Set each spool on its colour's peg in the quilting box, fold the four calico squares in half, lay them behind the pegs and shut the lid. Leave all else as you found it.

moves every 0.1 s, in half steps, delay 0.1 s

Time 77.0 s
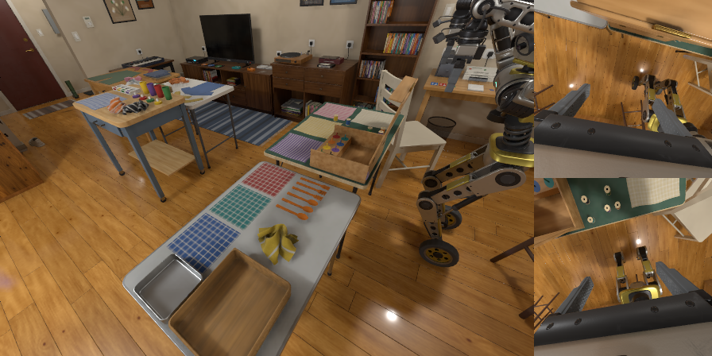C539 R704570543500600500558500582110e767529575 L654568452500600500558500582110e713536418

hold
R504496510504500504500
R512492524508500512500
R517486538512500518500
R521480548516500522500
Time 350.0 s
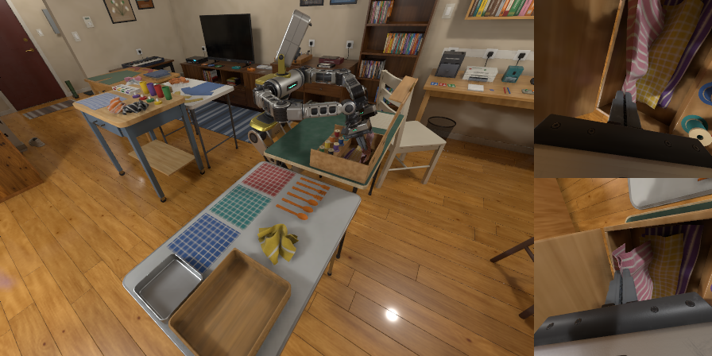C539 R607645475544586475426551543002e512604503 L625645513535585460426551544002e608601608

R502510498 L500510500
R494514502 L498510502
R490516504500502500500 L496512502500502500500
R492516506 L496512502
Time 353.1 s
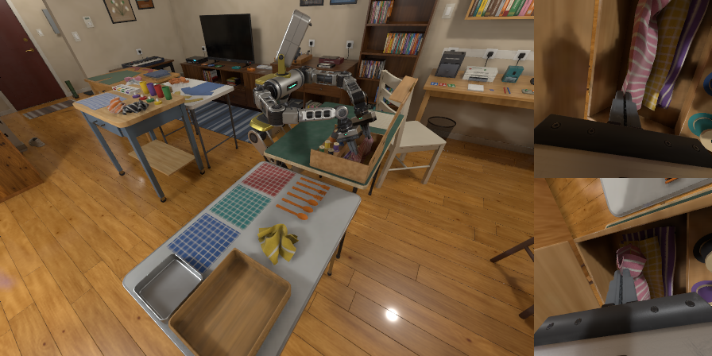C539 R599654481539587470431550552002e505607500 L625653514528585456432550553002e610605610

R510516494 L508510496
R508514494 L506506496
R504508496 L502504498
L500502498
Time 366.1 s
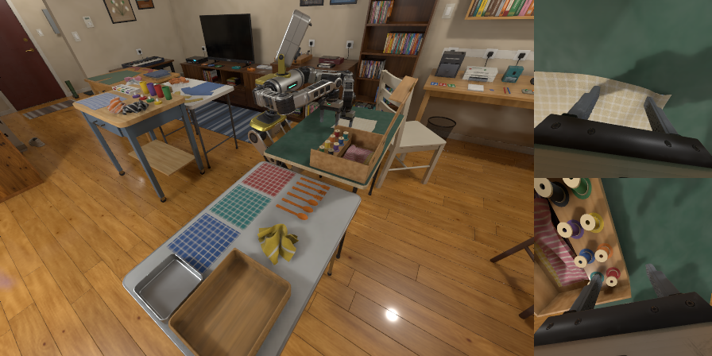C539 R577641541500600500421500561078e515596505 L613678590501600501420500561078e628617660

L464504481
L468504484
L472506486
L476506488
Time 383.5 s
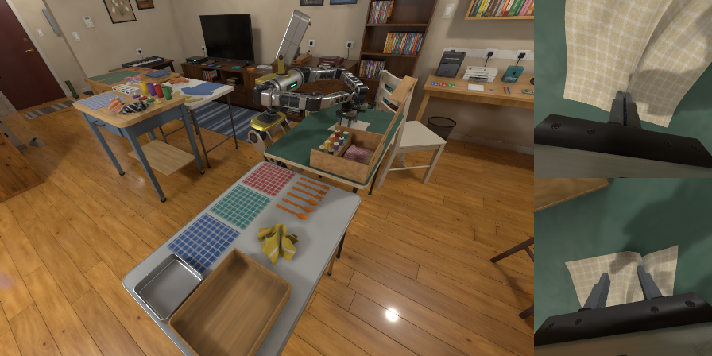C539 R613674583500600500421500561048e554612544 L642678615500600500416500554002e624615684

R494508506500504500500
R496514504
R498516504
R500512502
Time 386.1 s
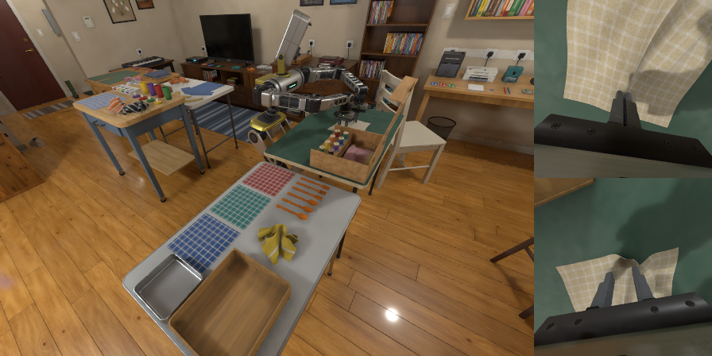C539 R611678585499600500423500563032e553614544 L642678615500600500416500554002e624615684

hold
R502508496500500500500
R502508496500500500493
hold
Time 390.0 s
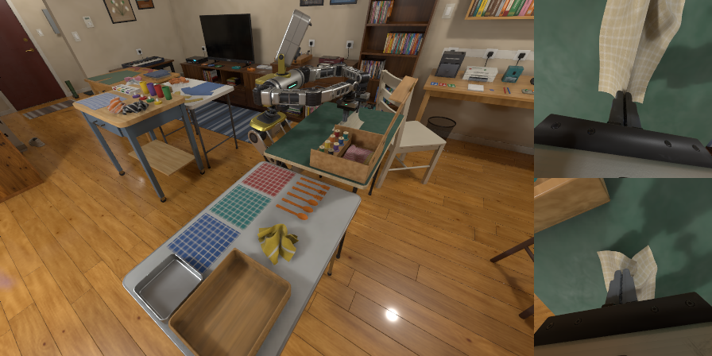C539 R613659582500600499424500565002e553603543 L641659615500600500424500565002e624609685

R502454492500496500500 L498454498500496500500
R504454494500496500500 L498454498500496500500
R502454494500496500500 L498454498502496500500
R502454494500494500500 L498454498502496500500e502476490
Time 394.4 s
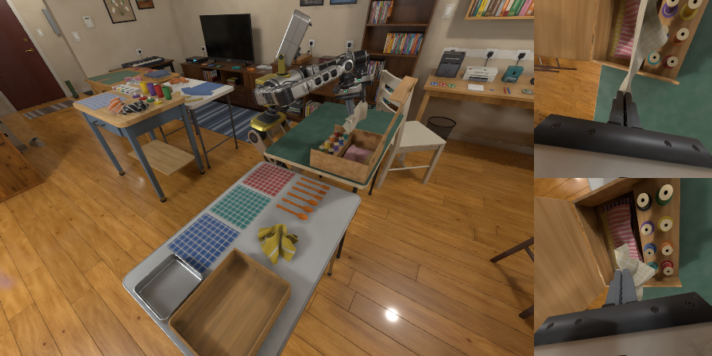C539 R596617511525595482423531556002e515587507 L620617546519595474422530555002e619584630

R501502438494500492500 L503504438492500494500
R507504438492502490500 L509504440490500492500
R513506440492500490500 L515506442490502492500
R517504442492500492500 L519506444490502492500
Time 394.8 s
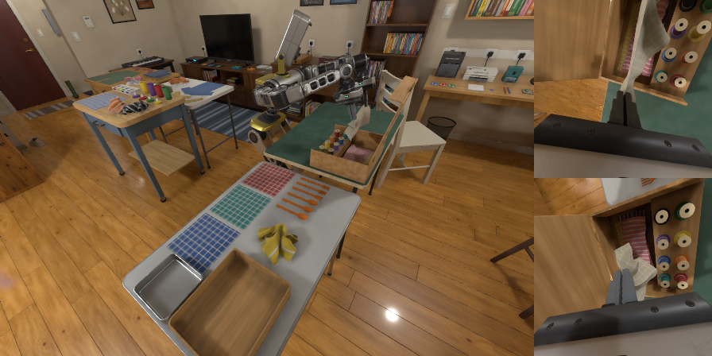C539 R596617498531592478425538554002e510589504 L620617533523592468424537553002e614585620

R519504442492500492500 L523506444490502492500
R521506444492500490500 L525506446490500490500
R521508448492500490500 L525508448490500490500
R521512452492500490500 L523512452490502492500
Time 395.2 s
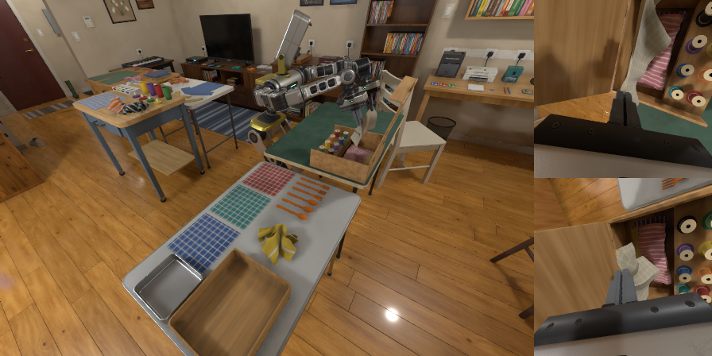C539 R600618486537589473427546551002e510591504 L624618521527588462427545551002e609587612

R519516460494500492500 L523518462492502492500
R516524468496500494500 L520524470494500494500
R514530478496502494500 L516530480496500496500
R512534486 L514536488498500496500
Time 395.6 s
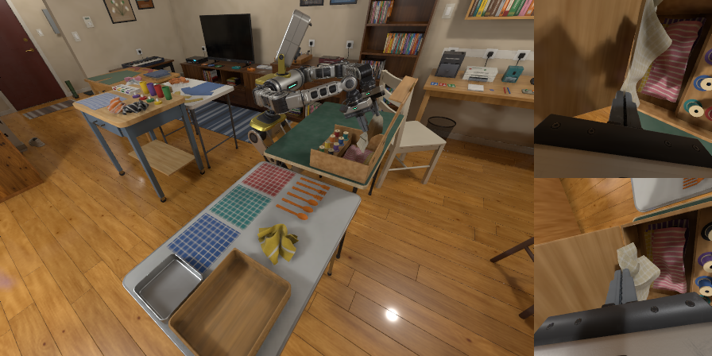C539 R604622478542586470430552549002e512594504 L628622513531584457430551549002e605590607

R510536492498500498500 L514538492498500496500
R510534492498500498500 L514536494
R510532492498500498500 L512532494498500498500
R510530492498500498500 L510530494
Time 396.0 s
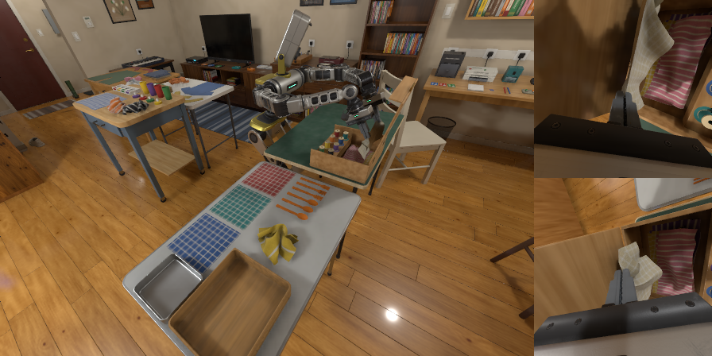C539 R606629475544584469431554549002e512598503 L631629510533583456431553548002e605594606

R510528492 L512530494
R510528492 L512528494500500498500
R508526492498500498500 L510528494
R506524494 L510524496498500498500
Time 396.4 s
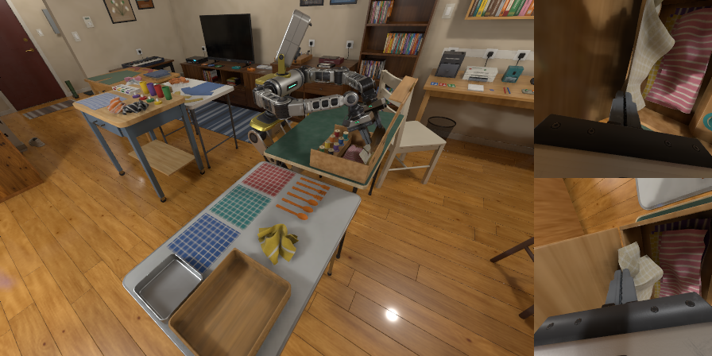C539 R608635474545583468432555548002e514600504 L633636509534583455431554548002e605598605

R504514496 L506514498
hold
L502500500
hold
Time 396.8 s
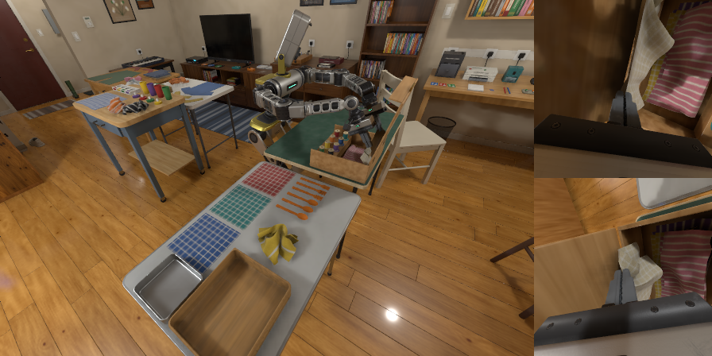C539 R610639473545583467432556548002e514602504 L634639508534582454432555548002e605600604

hold
hold
hold
hold
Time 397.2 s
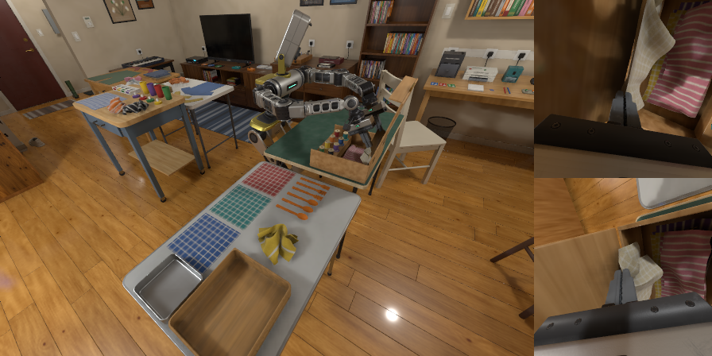C539 R609639473545583467432556548002e514602504 L634639508534582454432555548002e605600604

hold
hold
R500502498
R502508498 L502506500500498500500
R506516496 L502516500
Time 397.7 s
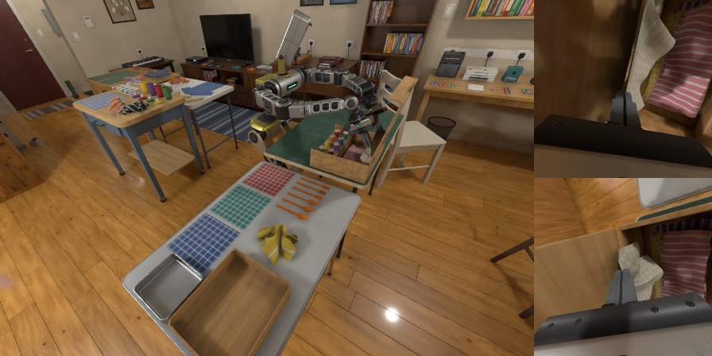C539 R609639473546583467432556548002e514602504 L634639508534582454432555548002e605600604

R508520496498498498500 L502522498500498498500
R508522496 L502524496
R506522496498496498500 L498524496498496498500
R506522498 L498524500
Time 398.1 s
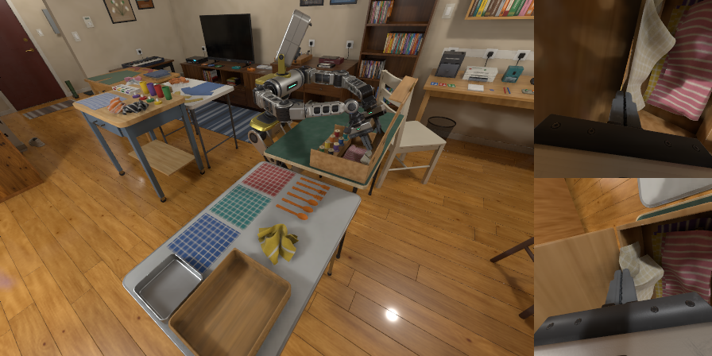C539 R611643472547582467432557547002e515604504 L635643507536582455432556547002e604602604

R496520504 L494520504500498500500
R488512510502500502500 L488514508502500502500e508498510
R482508512502502504500 L484508512502502504500e512494508
R482506514502502504500 L484504512502502504500
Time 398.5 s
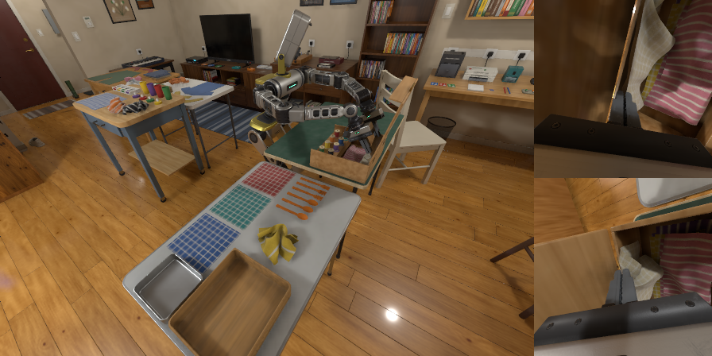C539 R611646472547582468432557546002e514606503 L634647508537581455431556545002e605604605

R482504514502502504500 L484506512502502504500
R480502514504502502500 L484504510502502502500
R482502516504502502500 L486502512504502502500
R480502514502502504500 L484502512504502504500
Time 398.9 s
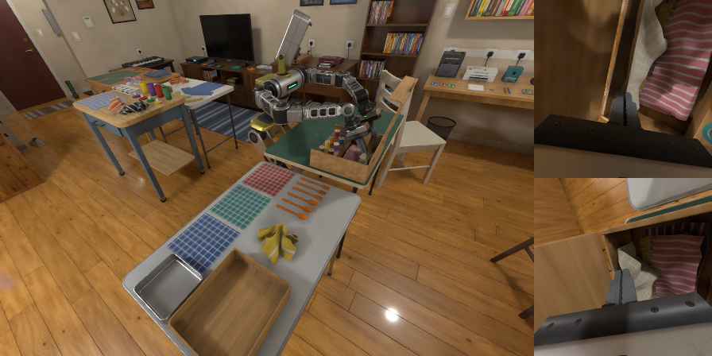C539 R606647476544584469431554548002e510606502 L630648511534583456430554547002e608603607

R480502514502502504500 L484500510502502504500
R482502514502502504500 L486502510502502504500
R482502512504502504500 L486502510502502504500
R486500512 L488502508502502504500
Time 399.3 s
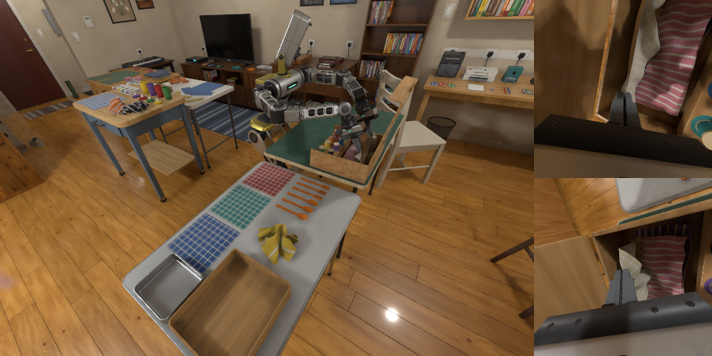C539 R603648478542585469431552550002e507605501 L627649513532584457430551549002e609603609

R492500508502502502500 L492500506502502502500
R496500502 L498500502
hold
hold
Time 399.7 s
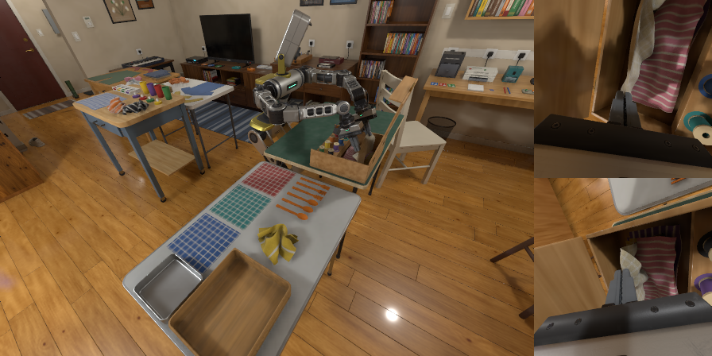C539 R600648480540587470430550551002e506605501 L625649514529586458429549551002e610603610

hold
hold
hold
hold
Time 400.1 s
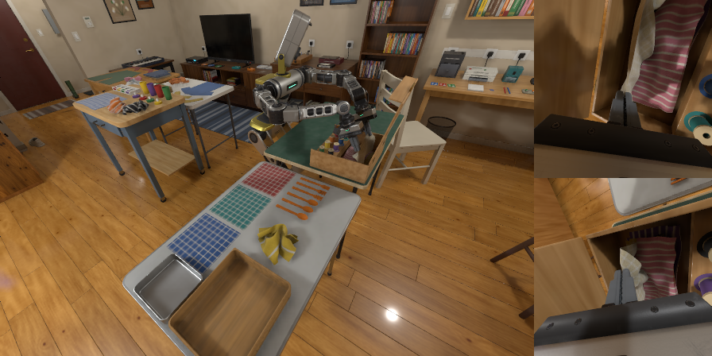C539 R600648480540587470430550551002e506605501 L625649514529586458429549551002e610603609

R500508502 L498508500500500502500
R498516502502500502500 L498514502502500504500
R494520502504500506500 L496518504504500504500
R494520504504498506500 L494518506504500504500
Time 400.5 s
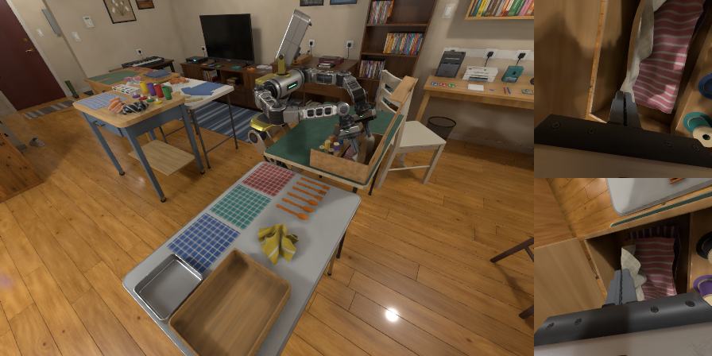C539 R600650480539587471430549552002e506606501 L625651514528587458428548551002e610604609

R492518506504498506500 L490518506504500506500
R490516506504500506500 L490516508504500506500
R490514508506500506500 L488516508506500506500
R490516508506500508500 L488514508506500508500
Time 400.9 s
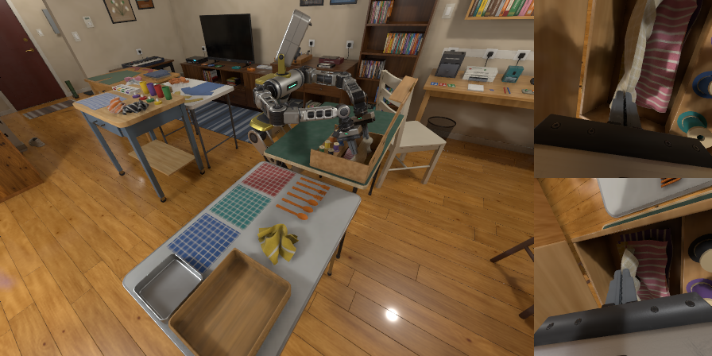C539 R598654482535590474427544553002e507607501 L623654516524589461427543553002e610606609

R490516508506500508500 L488514508506498508500
R490514508504500506500 L488514510506498506500
R490512508504500506500 L488514508506500506500
R490510506506500508500 L490512506504500506500
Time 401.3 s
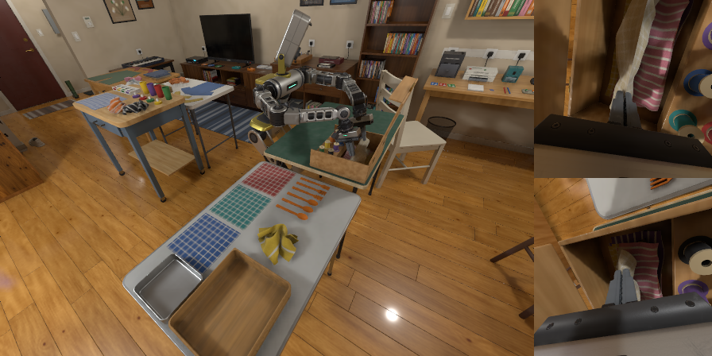C539 R596657483531593477425538554002e507608501 L620657518520592465424537554002e610607609

R492510506506498508500 L492510506504500506500
R492510506504498506500 L492508508506500506500
R490510506504500506500 L490508508506500506500
R490510506506500506500 L490510506506498508500
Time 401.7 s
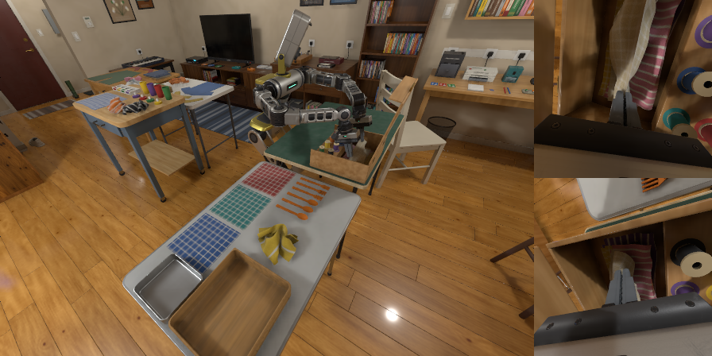C539 R594659485526595481423532555002e508608501 L618660519516594469423531555002e609608608

R492510506506500508500 L490510506506498508500
R492510506504500508500 L490508508506500506500
R492510508504500506500 L492508508506500506500
R490510506504500506500 L492510506506500506500
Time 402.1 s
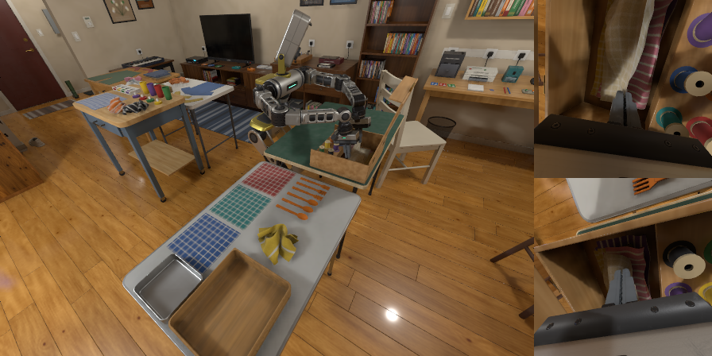C539 R592661486521597484421526556002e509608501 L616661520511596473421525556002e608609608

R492510504504500506500 L492510506504500506500
R494508504504500506500 L492506506504500504500
R496504504
L498500500
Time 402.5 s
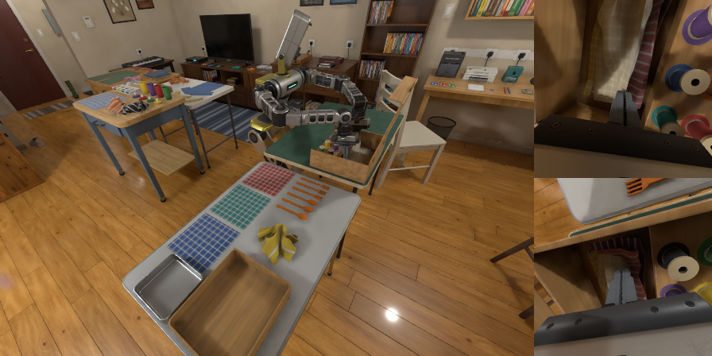C539 R590663487517598487420521557002e509609502 L614663522508597476420520556002e608610607

hold
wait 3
R498500502502500502500 L498500502502500502500
R496500504504500504500 L498500502502500504500
R494500504504502504500 L498502502502502506500
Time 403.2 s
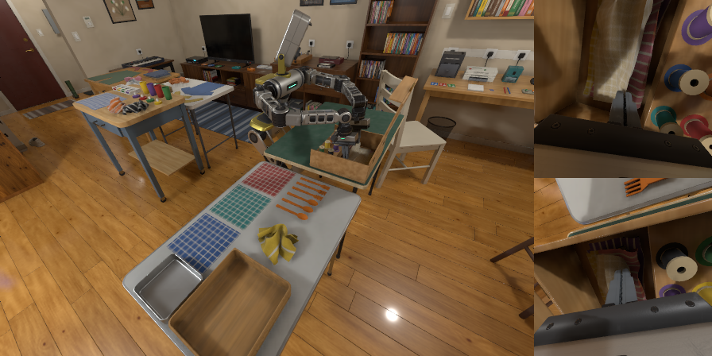C539 R590663487516598488420520557002e509609502 L614663522507597476420520556002e608610607

R492500506504502504500 L496502502504502506500
R492500506504502504500 L494500502504502504500
R492498504502502506500 L496500502504502504500
R494498504502502506500 L498500504504502504500
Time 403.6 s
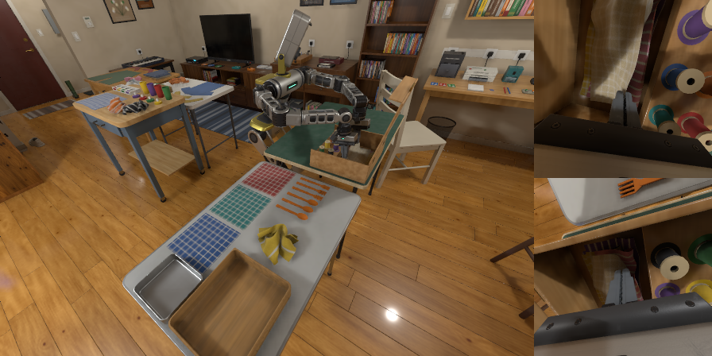C539 R589663488513599490420517558002e510609502 L614663522504598478420516558002e607610606

R494500506504502504500 L496502504504502504500
R492500504504502504500 L496500502502502504500
R492500504504502504500 L496500502502502504500
L498500502502500504500
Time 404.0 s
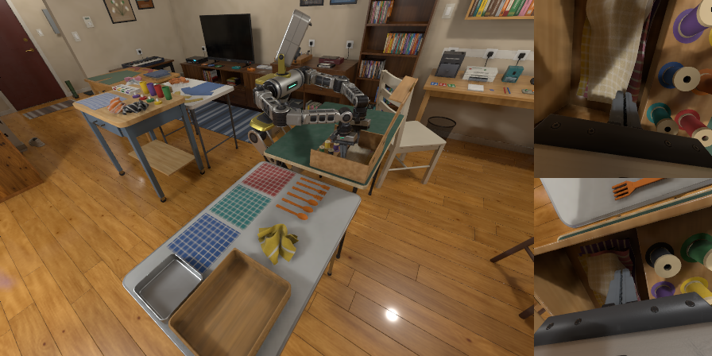C539 R587663489509599492421512560002e510609502 L613663523500598481420512559002e606610605

hold
hold
R500500500500500500518 L500500500500500500518
hold
